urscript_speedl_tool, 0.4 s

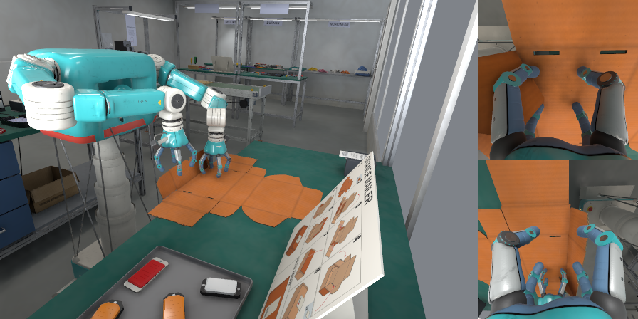R -180 363 827, 5 100 7, -36 -5 93, 76, tips 0 -44 123, 45 0 123, 0 45 123, -45 0 123. L -73 460 1021, -1 100 0, 93 1 37, 76, tips 0 45 123, 45 0 123, 0 -45 123, -43 0 123. Base. Camera 475, 2 37 93, 100 -5 0

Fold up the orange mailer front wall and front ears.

speedl(in_tool([0.168, -0.035, 0.086, -0.09, -0.09, 0.00]), a=5) # right
rq_move(100) # right
set_thumb([0.000, 0.000, 0.000]) # right
set_index([0.000, 0.000, 0.000]) # right
set_middle([0.000, 0.000, 0.000]) # right
set_ring([0.000, 0.000, 0.000]) # right
speedl(in_tool([0.000, 0.000, 0.000, 0.00, 0.00, 0.00]), a=5) # left
rq_move(102) # left
set_thumb([0.000, 0.000, 0.000]) # left
set_index([0.000, 0.000, 0.000]) # left
set_middle([0.000, 0.000, 0.000]) # left
set_ring([-0.003, 0.000, 0.000]) # left
set_base([0.000, 0.000, 0.000])
